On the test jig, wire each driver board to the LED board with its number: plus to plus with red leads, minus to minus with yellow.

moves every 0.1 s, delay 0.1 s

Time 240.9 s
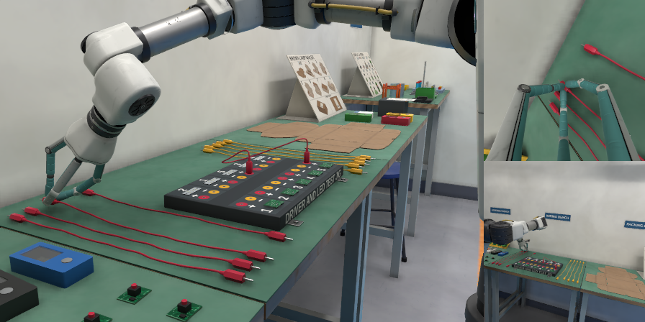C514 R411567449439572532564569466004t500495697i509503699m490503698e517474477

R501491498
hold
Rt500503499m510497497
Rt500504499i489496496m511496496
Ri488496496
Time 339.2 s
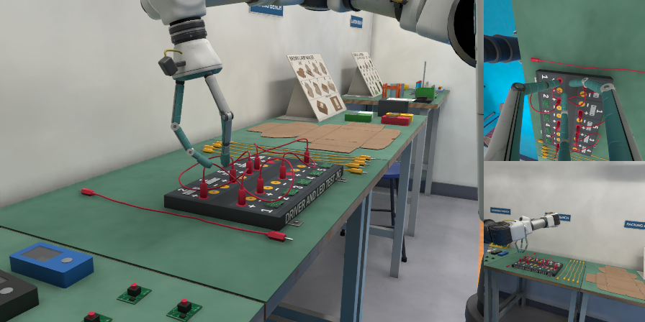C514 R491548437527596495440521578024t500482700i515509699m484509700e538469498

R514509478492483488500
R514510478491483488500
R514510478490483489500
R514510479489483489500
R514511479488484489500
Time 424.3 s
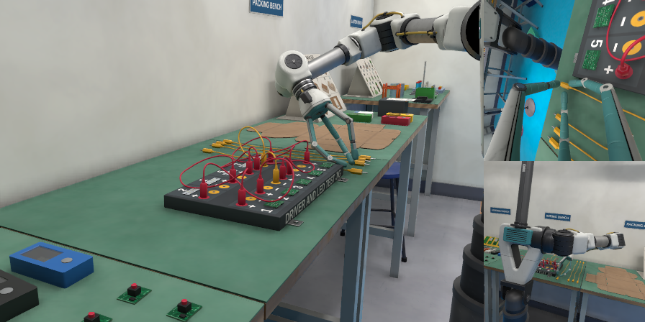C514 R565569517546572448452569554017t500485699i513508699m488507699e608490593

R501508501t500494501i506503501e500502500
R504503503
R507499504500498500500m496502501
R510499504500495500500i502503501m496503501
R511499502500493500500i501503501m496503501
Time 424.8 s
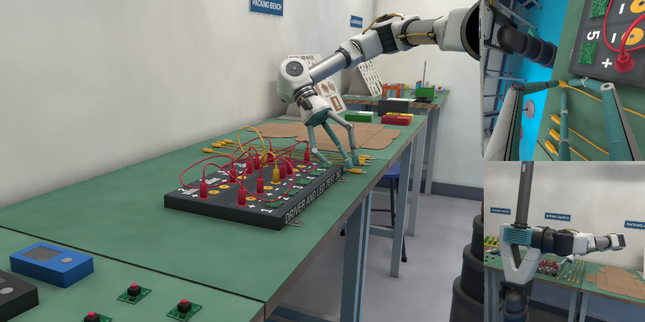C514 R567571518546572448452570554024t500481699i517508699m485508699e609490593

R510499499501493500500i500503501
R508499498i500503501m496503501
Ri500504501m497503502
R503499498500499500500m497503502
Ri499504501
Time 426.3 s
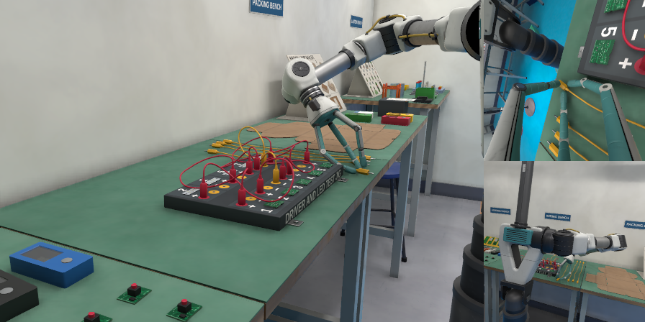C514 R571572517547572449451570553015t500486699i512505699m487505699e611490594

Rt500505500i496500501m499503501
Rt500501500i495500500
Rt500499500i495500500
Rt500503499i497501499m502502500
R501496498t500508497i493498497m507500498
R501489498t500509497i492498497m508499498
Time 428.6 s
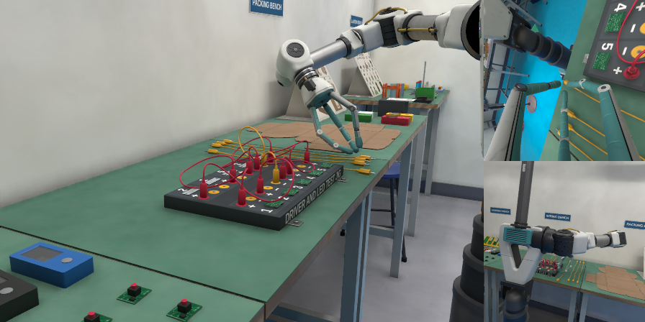C514 R567558519549572451449569551021t500483699i514508700m486508700e608484593

R498500500
hold
hold
hold
R507507495
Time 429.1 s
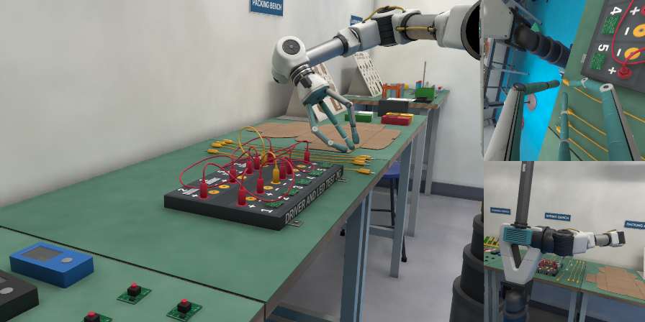C514 R565558519549572451449569551023t500482699i515509700m485509700e608485593

R513516492
R518524489e505510502
R519527489e506510502
R515525490
R510521493
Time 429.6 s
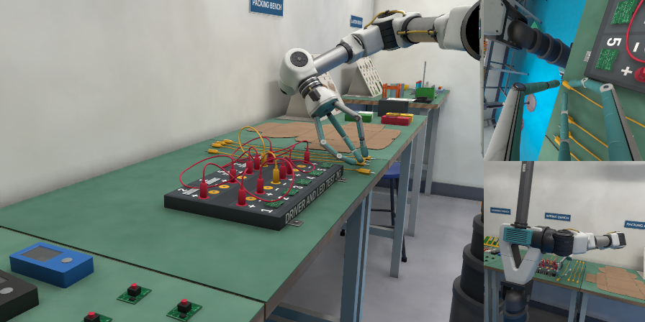C514 R572568516549572451449569551023t500482699i515509700m485509700e610488593

R505515496
R502509498t500503500i497498500m502498500
R501505499t500505500i496497500m504498500
R501504498t500505500i496499500
R501503499t500505500i495500501m504500501
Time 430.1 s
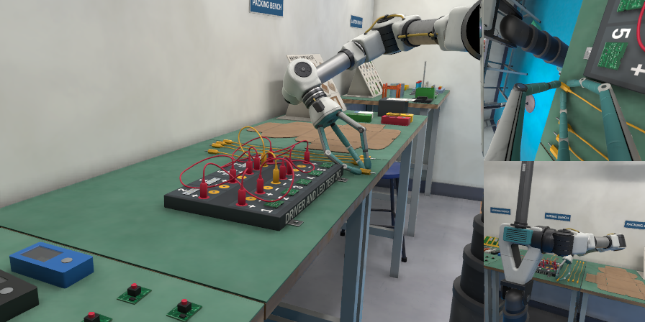C514 R573572515549572451449569551014t500487699i512504699m487504699e610490593

Rt500505500i500503501m500504501
Rt500502499i497502500m503502500
R502501498t500506497i492499497m508500497
R501496498t500510496i486496495m513496496
R501489498t500510496i486496495m514496495
R501482499t500508497i486495495
R501478499i489497496
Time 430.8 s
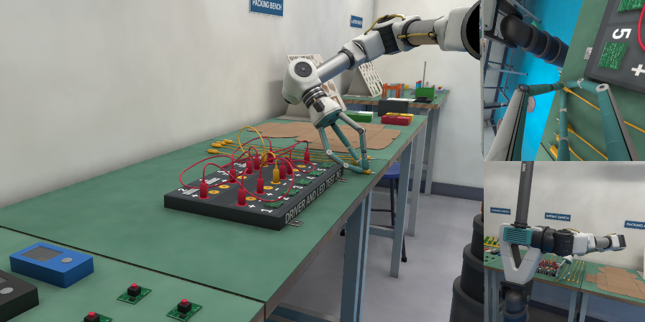C514 R573570515549572451449569551003t500495697i508502698m491503698e610489594

R501480499m511496496
R500485499
R500491499
hold
hold
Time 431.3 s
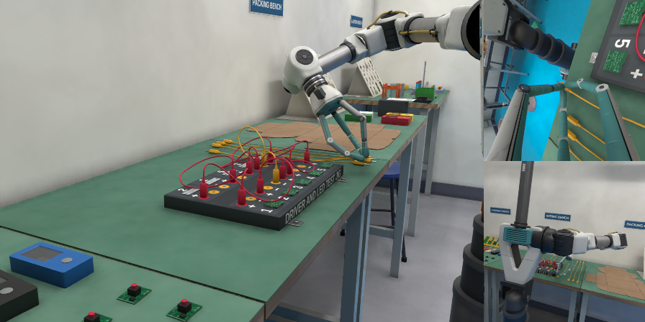C514 R573564515549572451449569551003t500495697i508502698m491502698e611487594

hold
R497486499501499502500e501490500
R493472501502499505500
R484456503504499511500
R476451506507499515500
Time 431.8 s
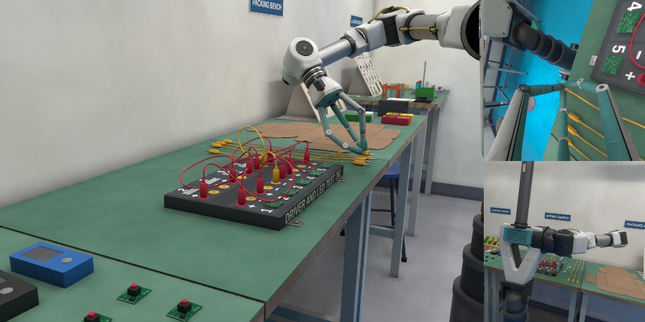C514 R570556516545576453444565552003t500495697i508502698m491502698e613483594

R463455509508498518500e499471496
R453465511509498518500m510496496e492474494
R445478513509498519500e485479492
R442489515509498519500e484484492
R441495515509498519500
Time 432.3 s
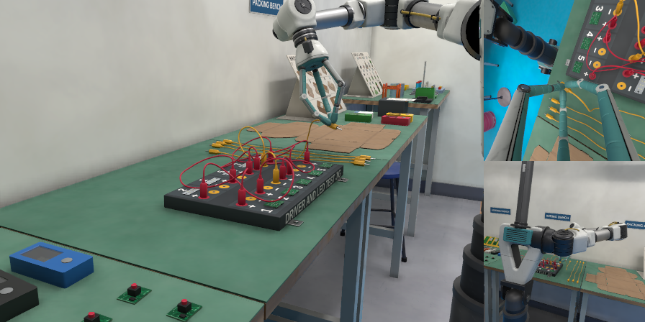C514 R548543523523591466428539557003t500495697i508502698m490502698e609471591

R440497515509498519500
R440498513510498519500i490497496
R441498509510498519500e481490490
R443498495511498519500e477490487
R447498479511498519500e471488483
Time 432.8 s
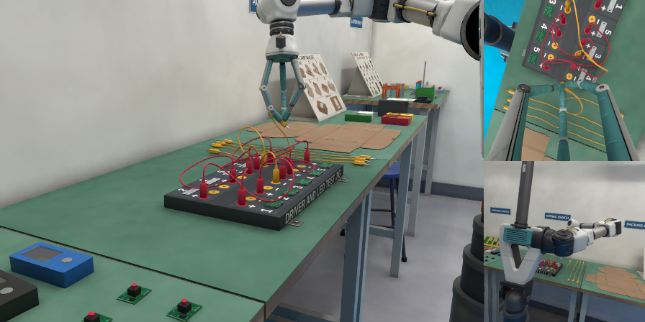C514 R519543529497598481419509558003t500495696i508502698m490502698e599467586

R458499459511498519500e470485480
R469498445511498519500e470480477
R481499436511498518500e468477472
R485500433511498518500t500504499i490496497e465474465
R486501433511498518500e461473456
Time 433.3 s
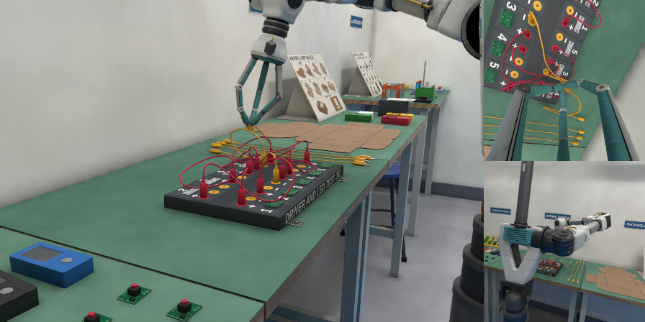C514 R502543505467594499420473553003t500496697i508502698m490502698e583457574

R487501433511498518500e459474448
R486500433511498518500e458475440
R487500433511498518500e459477432
R486502433511498517500
R486505435511498517500
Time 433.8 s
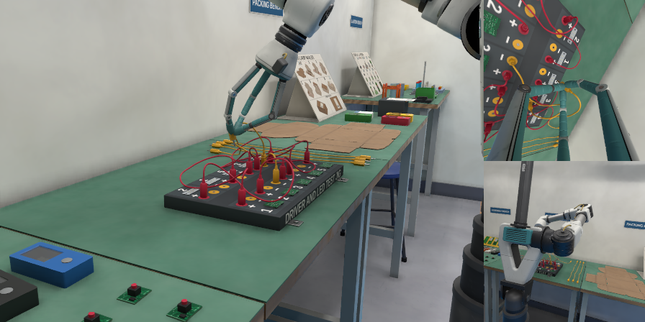C514 R494543479445583512428446544003t500496697i508502698m490502698e563446545

R487514441511499516500
R490523449510499515500
R494530465508499511500
R497532481505499507500
R499527493t500504498i491496496
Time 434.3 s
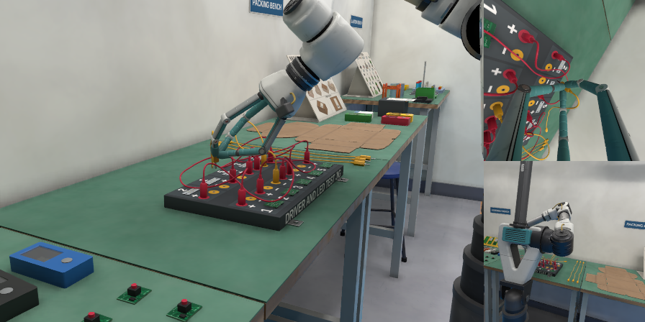C514 R488553460430568522440428534003t500496697i508502698m490502698e550450514

R500520498
R501511500t500505499i487496495m513496496
R502504500
hold
Ri487495495
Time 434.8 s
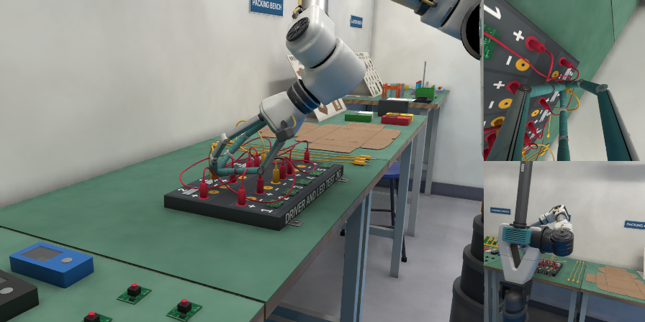C514 R488558459430567522441427534002t500496697i508503698m490502698e548453512

Rt500505498
hold
hold
R501501497501500500500
R501503494502500499500
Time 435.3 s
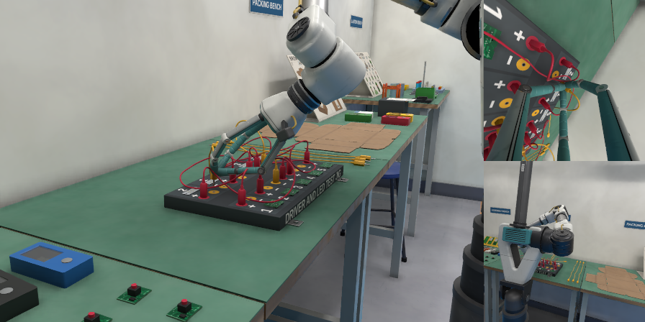C514 R488558459430567522441427534002t500497697i508503698m490502698e548453512

R501503492
R501502491502500498500
R500500492502500499500
R500499493502500499500e497507496
R501499495e496511503
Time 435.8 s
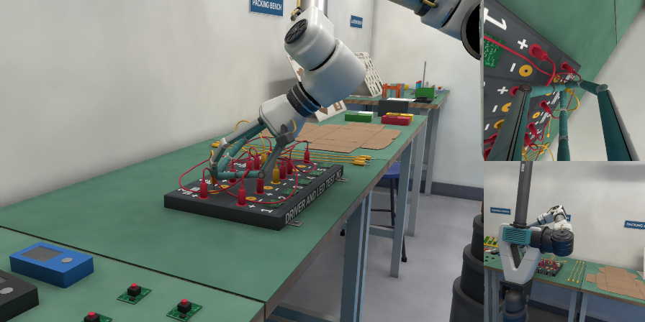C514 R488559456431568524439427531002t500497697i508503698m490502698e547455508

R501500498e496512507
R500501499e497509505
R500503499e498506502
R501504499e497507501
R501505499e497506499
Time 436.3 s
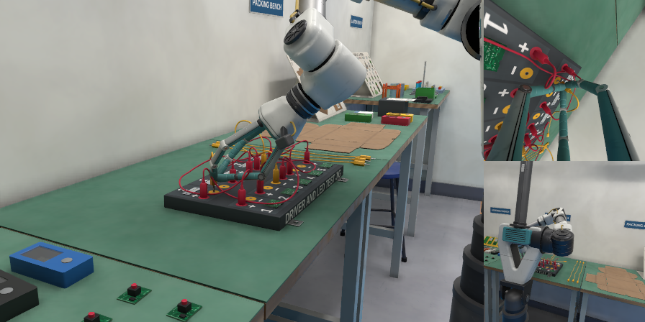C514 R488560456431568525439427531002t500497697i508503698m490502698e546458510

R501504499
Rm514495495
hold
hold
R502497499500500500500
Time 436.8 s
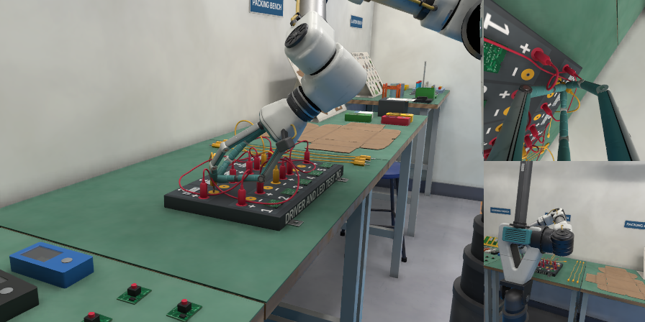C514 R488561456431568525439427531001t500498696i508504698m491504699e546459509

R504493498499500501500
R507491498497500502500
R510492497496500502500
R509495497
hold
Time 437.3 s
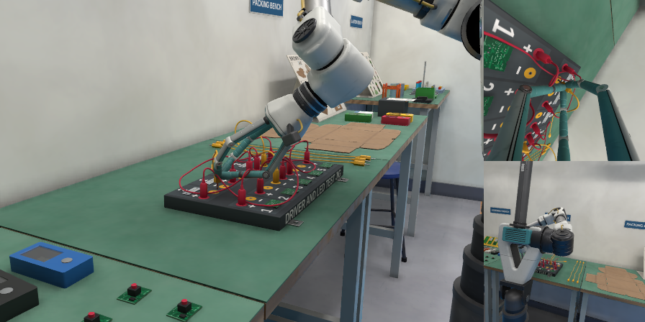C514 R491558455430568522441427534002t500498696i508503698m491503699e546457511

hold
hold
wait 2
R497499500504500499500
R493500500507500497500
R492501500509500496500
